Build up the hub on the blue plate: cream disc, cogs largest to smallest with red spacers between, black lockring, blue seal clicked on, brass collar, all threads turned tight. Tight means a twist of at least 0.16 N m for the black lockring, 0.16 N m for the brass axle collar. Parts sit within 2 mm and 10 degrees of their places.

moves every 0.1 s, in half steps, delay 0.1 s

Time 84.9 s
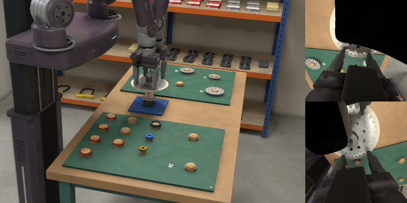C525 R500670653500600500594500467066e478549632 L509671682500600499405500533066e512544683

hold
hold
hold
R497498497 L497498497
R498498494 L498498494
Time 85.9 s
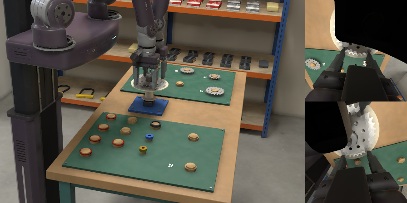C525 R500670653500600500594500467066e478549631 L509671682500600499405500533066e512544683

R499466498 L497464500
R499446496502496499500 L494444499502496499500
R501432494500492500500 L493430501502492499500
R502432493500490500500 L493428501500490500500
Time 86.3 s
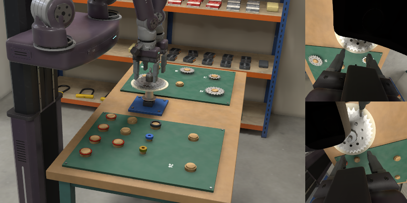C525 R500662653500600501595500469066e476543629 L509662682500600500405500531066e508537682

R502442493497492500500e491474486 L496438501500490500500e467442498
R502458496497494500500 L497456500
R502472499500496500500 L500472500498496501500
R500488497 L499486498
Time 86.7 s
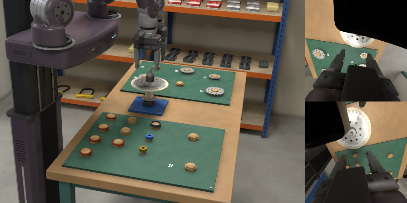C525 R501651652500600500597500475066e473535625 L508651682501600500403501526066e500524681

hold
L499498498500500500500
R499498498
hold
hold
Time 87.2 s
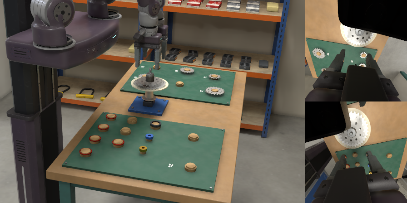C525 R501650652500600500597500475066e472534625 L508650683500600500403500525066e500523681

hold
B499503500
B496510500
B491521500
L497500505 B487533500
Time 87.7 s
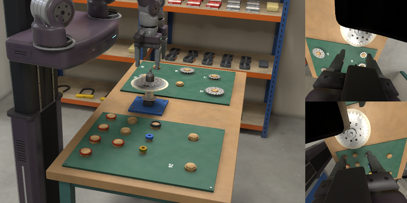C525 R501650653500600500597500475066e472534626 L508650683500600500403500525066e500523683

B483544499
B480551499
B478556500
B476559500
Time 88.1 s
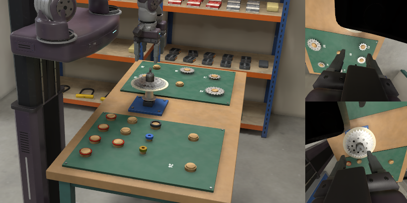C525 R500650675500600500597500475066e471534651 L507650706500600500403500525066e499523708

B476559499
B477557499
B479554500
B481547500
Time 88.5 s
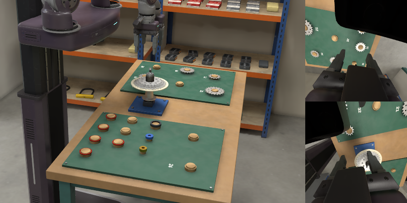C525 R499650699500600500597500475066e470534672 L506650730500600500403500525066e498523728

B485538499
B489528499
B493518500
hold
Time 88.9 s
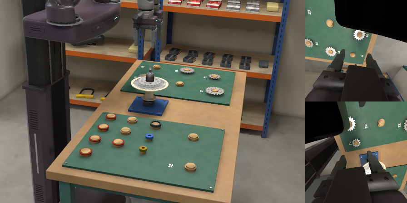C525 R498650718500600500597500474066e469533690 L505650748500600499403500525066e497523746

hold
hold
hold
hold
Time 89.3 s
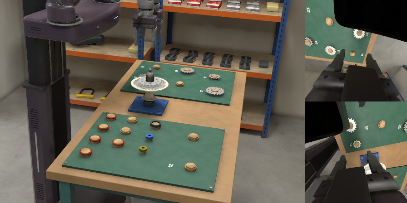C525 R498650718500600500597500474066e469533691 L505650749500600500403500525066e497523748

hold
hold
hold
hold
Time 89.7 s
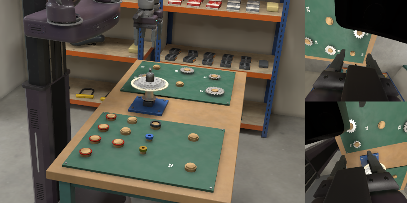C525 R498650719500600500597500474066e469534692 L505650750500600500403500525066e497523748

hold
R492504484500502500491 L512506490500504500528
R486508467500506500500 L529516481500508500500
R478516443500510500500e502496493 L550526466500512500500e524532472
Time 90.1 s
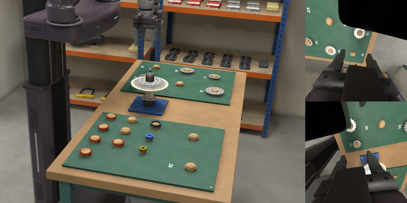C525 R497650717500600500596500473057e469533690 L507651748500600500404500527086e500525746

R472522422500514500500e506494492 L567536455500518500500e519544463
R466524409500516500500 L574540449500520500500
R463524406500516500500 L579540445499522498500
R462526404500516500500 L585542445500522497500
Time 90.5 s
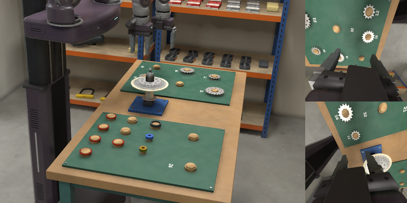C525 R492654703500600500594500465057e471532686 L519658741499600500407499537094e505532740

R463528406500516500500 L583544447500522497500
R463528406500516500500 L583542447499522498500
R463526406500516500500 L582542445499522498500
R463526406498518501500 L582542445499522498500
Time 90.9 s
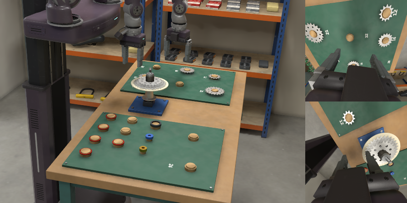C525 R484661680500600500588500453057e478534674 L540669728499600500416499553094e517547731

R463528406498518501500 L582542448500522497500
R463532409500516500500 L583542447499522496500
R464538413499514498500 L583542447497520497500
R468550417497514500500 L582542448499520498500
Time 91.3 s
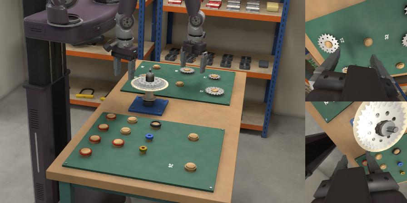C525 R477668660500600501582501442057e484542658 L557678717499600500425499566094e525562724

R472558422497514500500 L578540450500520497500
R471562425497514500500 L569536458500520497500
R471562428497512500500 L557530466499516498500
R475556438499510498500 L536522478499510498500
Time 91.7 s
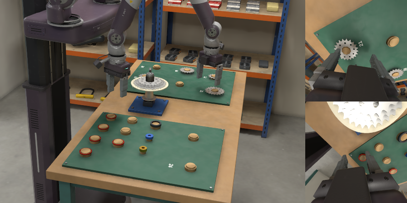C525 R472679646500600501576501435057e488553643 L571686708499600501434499575094e528575720

R480546451499508498500 L518516487
R487532469497506500500 L507510496
R493520485
R498512494 L501500502
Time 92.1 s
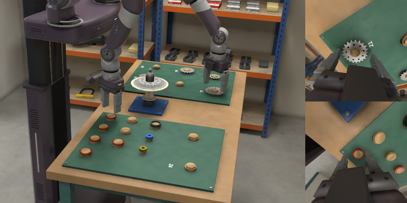C525 R468689635500600501572500431057e487564628 L577690704499600500438499578094e530584719

hold
hold
R497500500
hold
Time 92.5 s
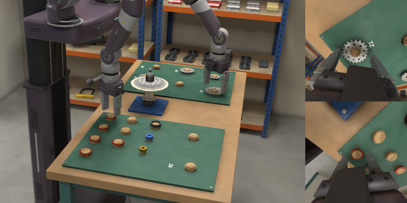C525 R468690634500600500572500431057e487566627 L577690705499600500438500578094e530584719

hold
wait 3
R500498503 L498498504
hold
hold
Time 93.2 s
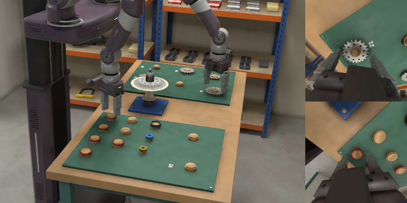C525 R468690635500600500572500431057e487566627 L577690705499600500438500578094e530584719

hold
R499510498
R500520497
R500522497
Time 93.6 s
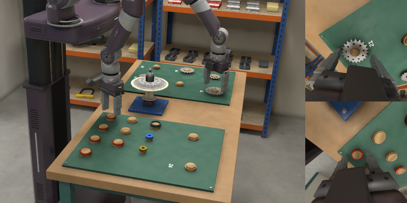C525 R468692634500600500572500431057e487568627 L577690705499600500438500578094e530584719

R499516498
R499508498
R497502500
hold
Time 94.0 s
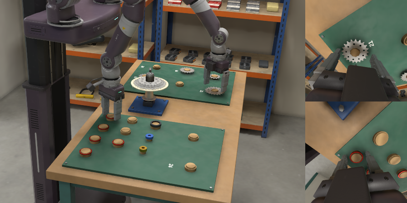C525 R469695634500600500572500431057e488570626 L577690705499600500438500578094e530584719

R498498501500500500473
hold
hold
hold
